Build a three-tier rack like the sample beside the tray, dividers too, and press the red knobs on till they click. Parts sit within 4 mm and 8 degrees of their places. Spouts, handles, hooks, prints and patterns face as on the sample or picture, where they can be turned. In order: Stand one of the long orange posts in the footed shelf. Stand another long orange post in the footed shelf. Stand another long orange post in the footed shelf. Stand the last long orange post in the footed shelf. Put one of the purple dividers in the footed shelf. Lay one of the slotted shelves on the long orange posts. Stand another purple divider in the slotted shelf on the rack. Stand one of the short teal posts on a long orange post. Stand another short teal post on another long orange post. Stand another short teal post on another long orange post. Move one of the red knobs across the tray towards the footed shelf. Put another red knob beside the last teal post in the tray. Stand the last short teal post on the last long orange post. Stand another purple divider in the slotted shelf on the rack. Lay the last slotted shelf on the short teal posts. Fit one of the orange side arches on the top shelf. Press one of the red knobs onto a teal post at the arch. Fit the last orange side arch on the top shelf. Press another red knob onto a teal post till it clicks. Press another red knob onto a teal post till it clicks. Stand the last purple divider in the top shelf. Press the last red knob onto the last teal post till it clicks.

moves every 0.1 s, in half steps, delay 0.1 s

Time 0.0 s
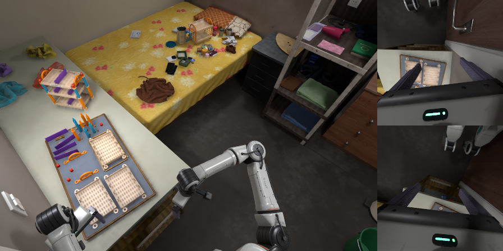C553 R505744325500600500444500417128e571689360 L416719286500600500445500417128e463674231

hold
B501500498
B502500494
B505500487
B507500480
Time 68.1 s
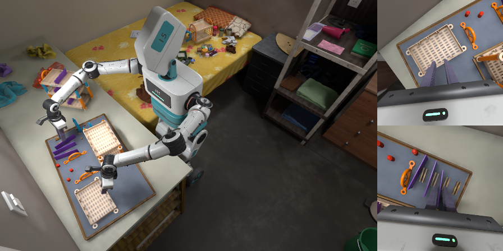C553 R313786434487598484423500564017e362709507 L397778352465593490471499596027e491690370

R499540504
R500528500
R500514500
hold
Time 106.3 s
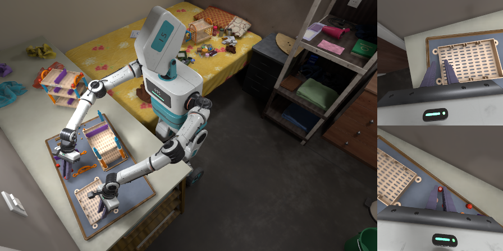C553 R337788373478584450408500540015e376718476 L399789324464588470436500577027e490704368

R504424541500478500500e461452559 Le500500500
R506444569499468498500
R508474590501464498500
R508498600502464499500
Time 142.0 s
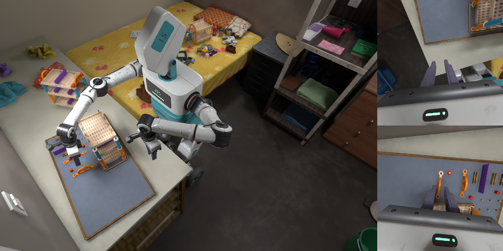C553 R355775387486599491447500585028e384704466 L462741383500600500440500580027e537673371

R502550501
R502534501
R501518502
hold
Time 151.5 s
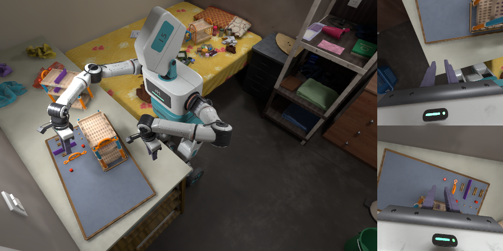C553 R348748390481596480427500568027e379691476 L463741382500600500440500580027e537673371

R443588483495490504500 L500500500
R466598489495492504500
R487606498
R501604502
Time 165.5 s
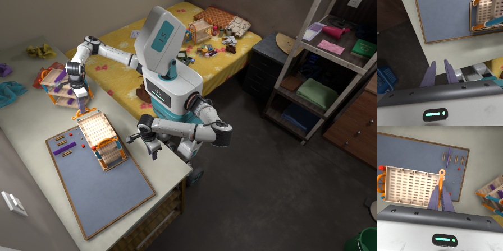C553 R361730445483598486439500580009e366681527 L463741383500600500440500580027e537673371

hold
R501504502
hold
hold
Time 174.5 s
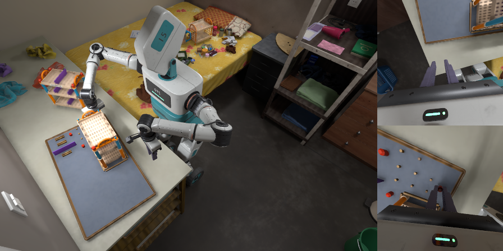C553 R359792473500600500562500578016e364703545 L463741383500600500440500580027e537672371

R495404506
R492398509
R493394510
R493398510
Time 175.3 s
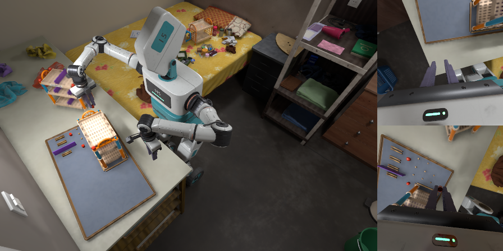C553 R357752476500600500558500582016e367694550 L463741382500600500440500580027e537673371

R507464494500464500500
R510466491500464500500
R515470487500464500500
R518472484500464500500
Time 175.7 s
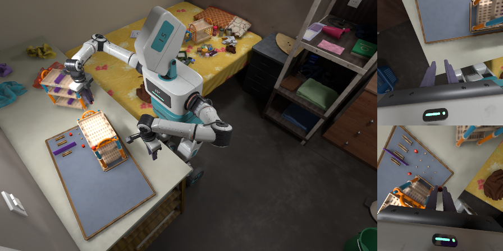C553 R358743475500600500534500594016e368690548 L463741383500600500440500580027e537673371

R520476482500464500500
R523480479500464500500
R525482478500464500500
R525484478500464500500
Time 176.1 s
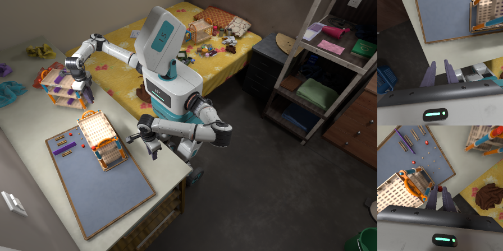C553 R363738471500600500507500600016e367687544 L463741383500600500440500580027e537673371

R526486476499464498500
R526488476499464498500
R526490476500464500500
R529492477500464500500
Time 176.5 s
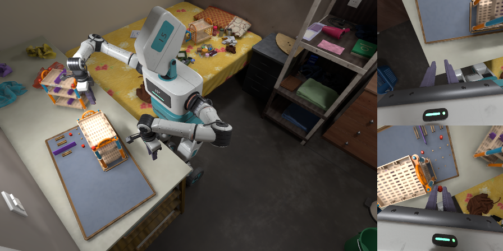C553 R368735466500600500480500598016e366685539 L463741382500600500440500580027e537673371

R528494475500464500500e501484477
R526498476500466500500
R523504479498470501500
R518510484498474499500
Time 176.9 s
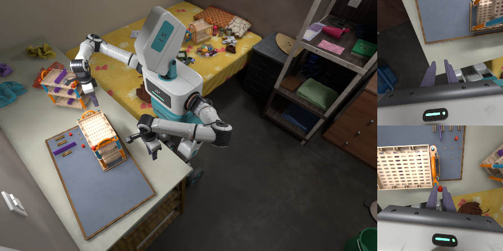C553 R374733461500600501454499589016e366682533 L463741382500600500440500580027e537673371

R510512491499480498500
R503510497500488500500
R501506498500494500500
R500502500
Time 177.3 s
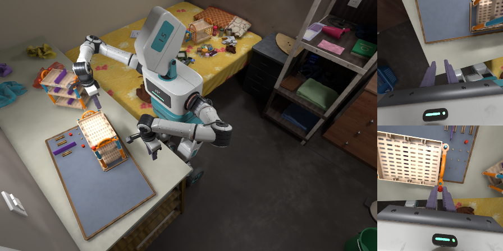C553 R377736458500600500441500581016e366683531 L463741382500600500440500580027e537673371

hold
hold
hold
R492506494
R485514492
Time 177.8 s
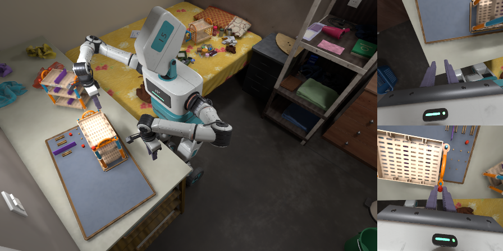C553 R377736458500600500440500580016e366683531 L463741383500600500440500580027e537673371

R488516493
R495516497
R502518499501500502500
R501520498
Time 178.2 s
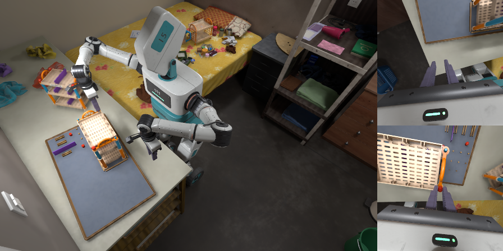C553 R375739457500600500440500580016e365684531 L463741382500600500440500580027e537673371

R501522498
R500526500
R499536502
R499542502
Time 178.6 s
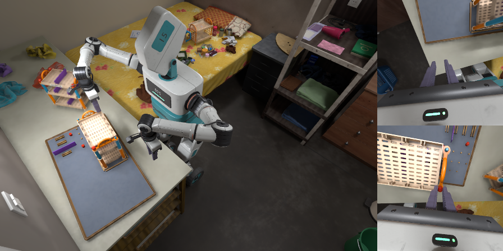C553 R375741456499600499440500580016e365685530 L463740383500600500440500580027e537672371

R499544502
R499540502
R499522502
R499506502
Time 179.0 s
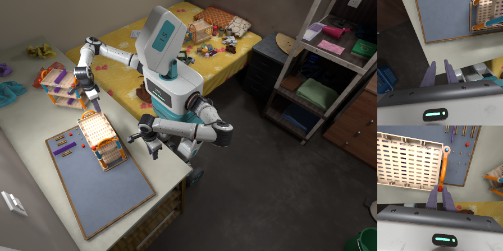C553 R375741456498600499440500580016e365685530 L463741383500600500440500580027e537673371

R499502502
hold
hold
hold
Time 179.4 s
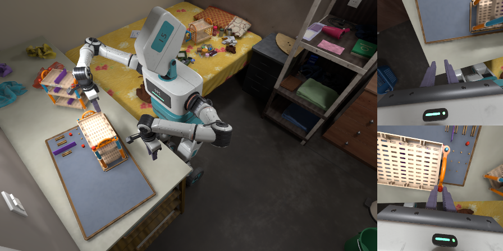C553 R375741457500600500440500580016e365685530 L463741382500600500440500580027e537673371

R500502500500500500512
hold
hold
hold
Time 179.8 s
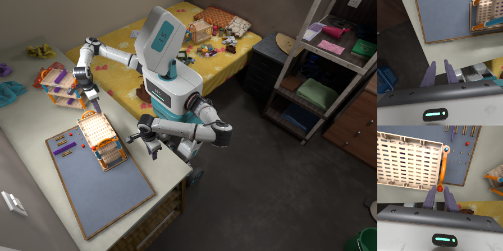C553 R375741457499600500440500580028e365685530 L463741383500600500440500580027e537673371

R500496500
R500480500
R498462501
R483448507e507480504
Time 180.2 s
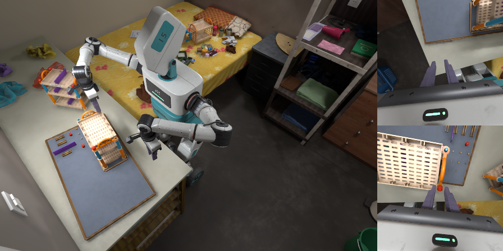C553 R375738457499600500440500580028e365685530 L463741383500600500440500580027e537673371

R463450515e507484510
R438484524e502502520
R419526530
R415552529
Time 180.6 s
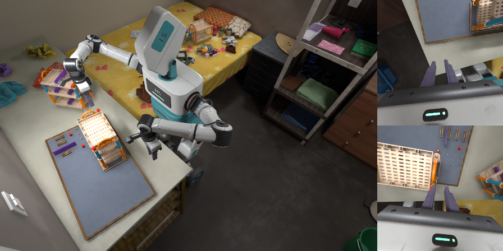C553 R365732461500600500440500580028e366683533 L463741382500600500440500580027e537673371

R417562524
R419564515
R420564505
R421564492
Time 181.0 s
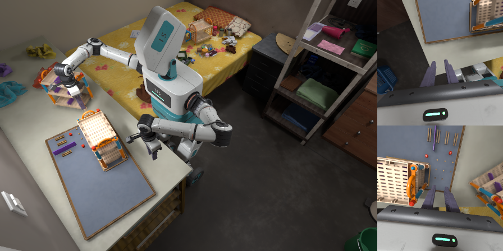C553 R347745465500600500440500580028e364690537 L463741383500600500440500580027e537673371

R420566482
R423564471
R427564463
R432566460
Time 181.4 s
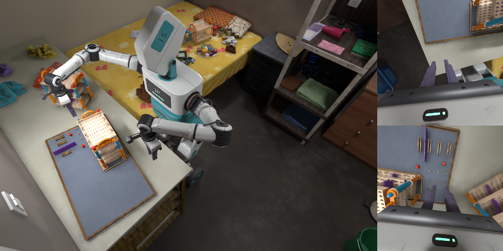C553 R330759461500600500440500580028e362695530 L463741383500600500440500580027e537673371

R436572458
R445580462
R457586469
R475582478
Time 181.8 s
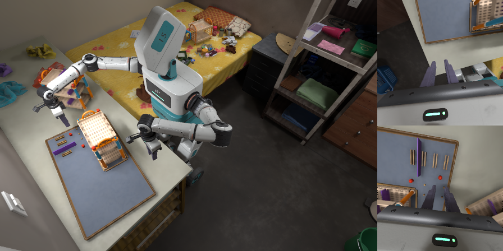C553 R317776453501600500440500580028e361702515 L463741382500600500440500580027e537673371

R490572488
R498552494
R501536496
R501518498500500500500
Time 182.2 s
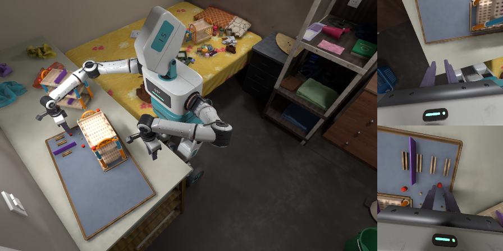C553 R315790451500600500440500580028e361710509 L463741383500600500440500580027e537673371

hold
hold
R500500500
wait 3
R499508498
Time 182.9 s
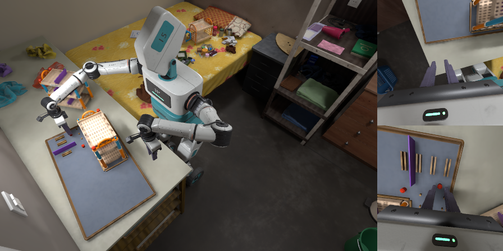C553 R315791451500600500440500580028e362711508 L463741382500600500440500580027e537673371

R498516499
R498520499
R498520499
R499516498
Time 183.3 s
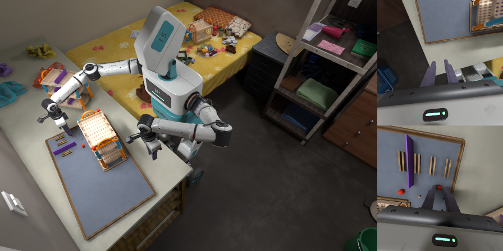C553 R314795451500600500440500580028e362712507 L463741382500600500440500580027e537673371

R500512500e502496499
hold
hold
hold
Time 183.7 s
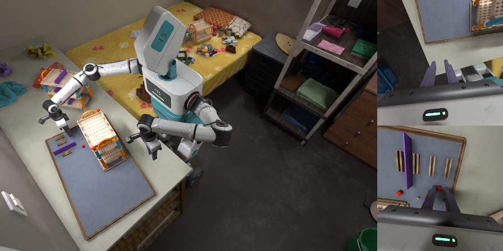C553 R314797451500600500440500580028e362713507 L463741383500600500440500580027e537672371

R500500500500500500472
hold
hold
hold
hold
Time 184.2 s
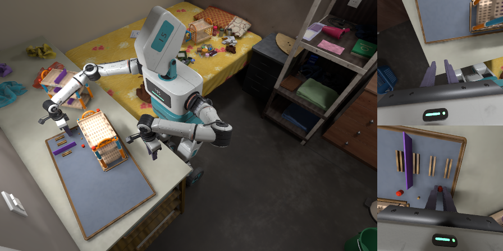C553 R314797451500600500440500580017e362713507 L463741383500600500440500580027e537672371

hold
R500490500
R500472500
R499448498
R500428500
R496414501
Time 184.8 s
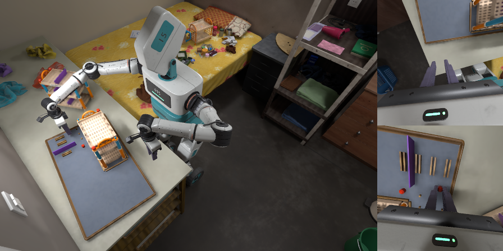C553 R314791451500600500440500580017e362710508 L463741383500600500440500580027e537672371

R491408505
R488404503
R490402503
R506404498
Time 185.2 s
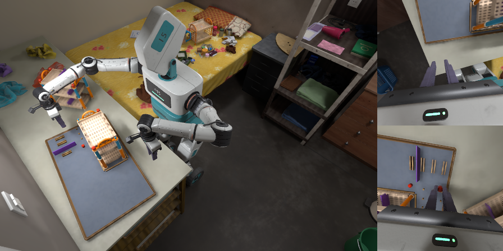C553 R313771451500600500440500580017e362701508 L463741383500600500440500580027e537672371

R527410494
R549420488
R564430483
R576442482
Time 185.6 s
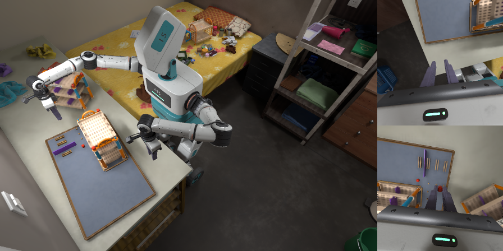C553 R318751450499600500440500580017e363693509 L463741383500600500440500580027e537672371

R584450480
R587456477
R587460477e510472505
R583468478
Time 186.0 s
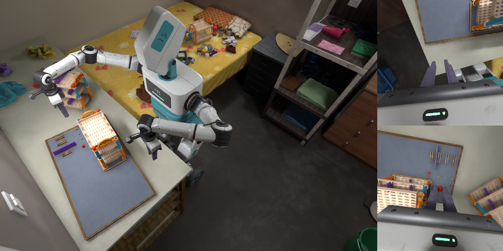C553 R335740445499600500440499580017e364687513 L463741383500600500440500580027e537672371

R574478482
R556490486
R537504491
R519510494
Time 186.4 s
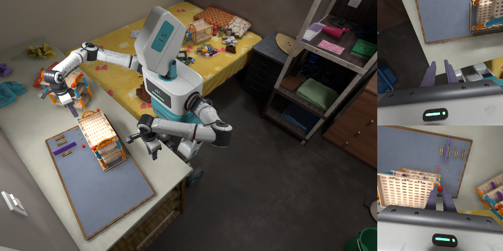C553 R351735441499600500440499580017e366682513 L463741383500600500440500580027e537673371

R508506498
R502502499
hold
hold
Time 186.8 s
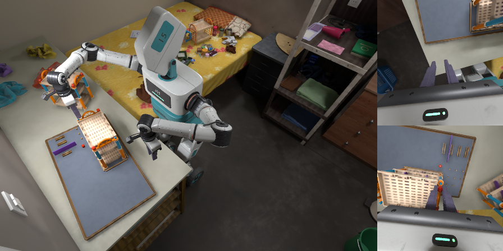C553 R354736441500600500440500580017e366683513 L463741383500600500440500580027e537673371

hold
R492506494
R485512490
R490516493
R495516497
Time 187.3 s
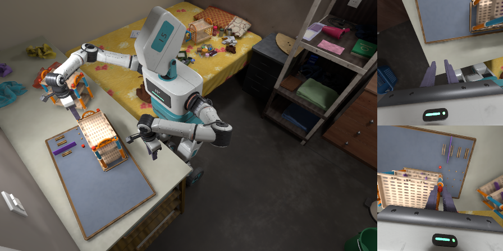C553 R352738439500600500440500580017e366683512 L463741382500600500440500580027e537673371

R500518500
R502522499
R502522499
R500526500
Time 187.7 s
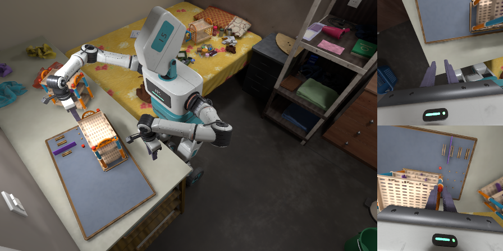C553 R352741439500600500440500580017e365685512 L463741383500600500440500580027e537673371

R498536501
R499544502
hold
R499542502
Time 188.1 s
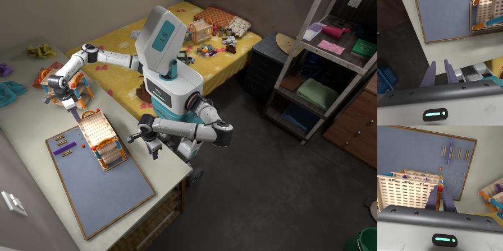C553 R352741439498600498440500580017e365685513 L463741383500600500440500580027e537673371

R499524502
R499506502
R501504502
hold
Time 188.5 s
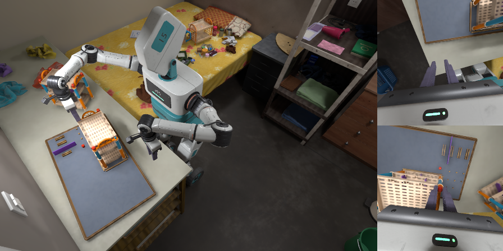C553 R351741439500600500440500580017e365685512 L463741382500600500440500580027e537673371

R501502502
hold
R500502500499500498510
R500502500500500500508
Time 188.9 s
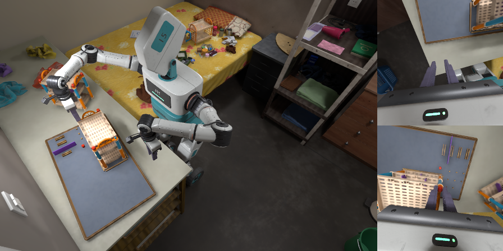C553 R352741439500600500440500580017e365685512 L463741382500600500440500580027e537673371

hold
hold
R502498499
R500482500
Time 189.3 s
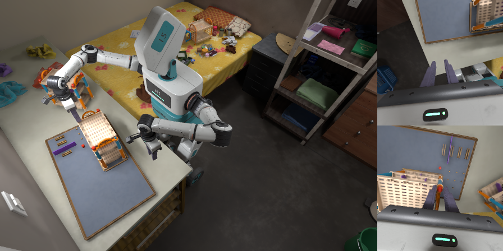C553 R352741439500600500440500580025e365685512 L463741382500600500440500580027e537673371

R498466499
R485462492499500502500
R468474484497500503500
R454514478495498506500
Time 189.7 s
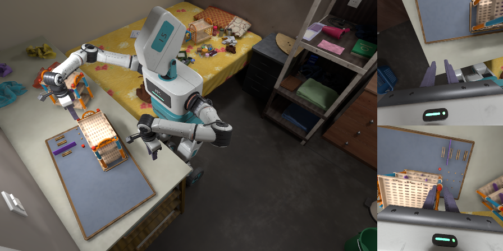C553 R349735438499600499440500580025e366683511 L463741383500600500440500580027e537673371

R447558476496498507500
R449580475496498507500e492530488
R451582477495498506500e494528487
R451582477493500506500e492536488
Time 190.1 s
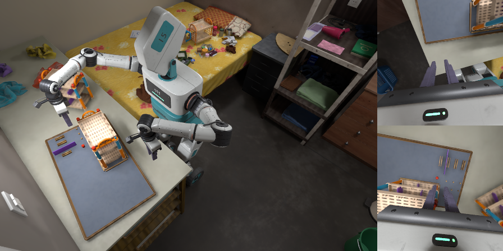C553 R339747433495600496439500579025e365687507 L463741382500600500440500580027e537673371

R451582477494500508500e494538487
R454582478494498508500
R454582478494498508500
R453582476494498508500
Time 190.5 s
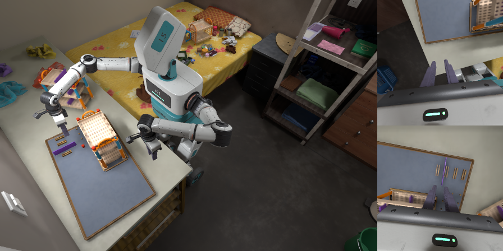C553 R328765428490599492438500579025e364695503 L463741382500600500440500580027e537673371

R454580478494500508500
R459570481493500506500
R466558483495498506500
R475542486
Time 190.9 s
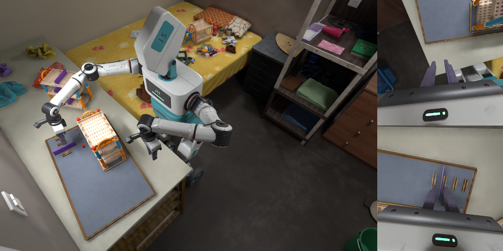C553 R319781424486598488438500578025e364705498 L463741382500600500440500580027e537673371

R485528490497500503500
R493514496
hold
hold
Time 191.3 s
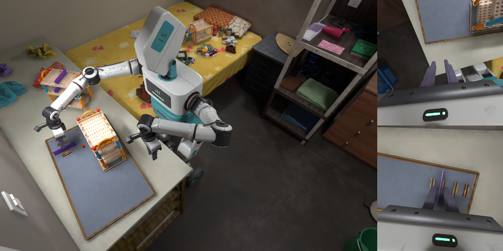C553 R316787422484598487438500578025e365709494 L463741383500600500440500580027e537673371

hold
hold
R498520501500502500500
R499538502500504500500
R501538502
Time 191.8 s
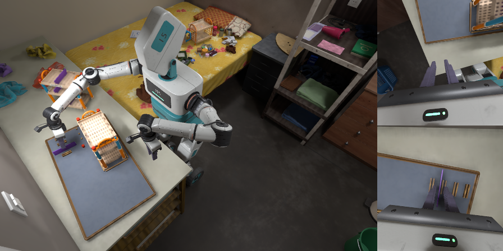C553 R316789422484598487438500579025e365710494 L463741383500600500440500580027e537673371

R501526502
R500514500
hold
hold
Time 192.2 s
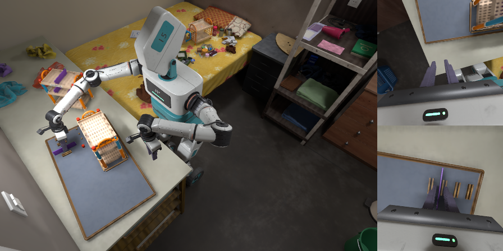C553 R316794422484598487439500579025e366713494 L463741383500600500440500580027e537673371

hold
R500500500500500500476
hold
hold
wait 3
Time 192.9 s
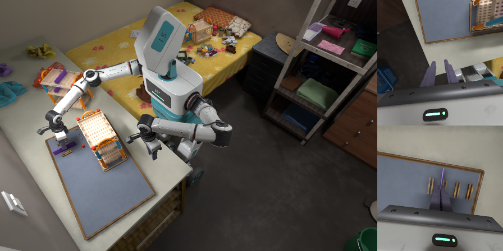C553 R316794422484598487439500579003e366713494 L463741382500600500440500580027e537673371

R500488500
R500468500
R500442500
R498422499
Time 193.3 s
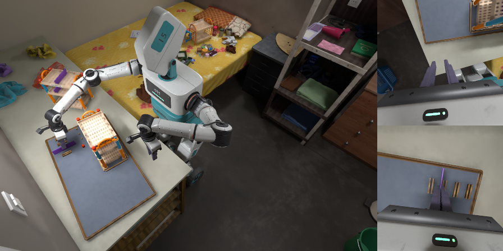C553 R316791422484598487439500579003e365712494 L463741382500600500440500580027e537673371

R495406497
R493396496
R490390495
R490390493
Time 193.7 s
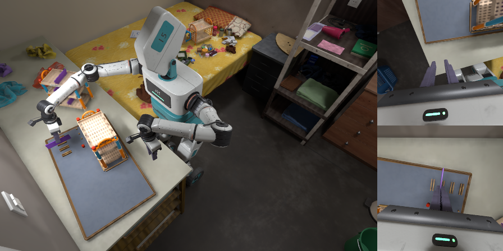C553 R315772422484598487439500579003e366703494 L463741382500600500440500580027e537673371

R494390493
R505394496
R530404497502502499500
R565422502
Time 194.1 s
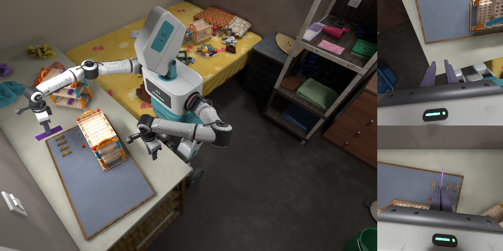C553 R314748421484598487439501579003e370693489 L463741382500600500440500580027e537673371

R589440505503500497500
R600456508e495460547
R606468506503502495500
R610474507
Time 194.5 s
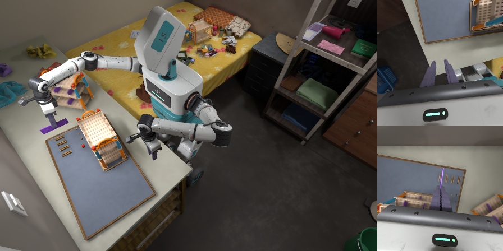C553 R331733421484598489439500579003e370683497 L463741383500600500440500580027e537673371

R610476507503500495500
R610478507503500495500
R610484507
R612490507503502495500
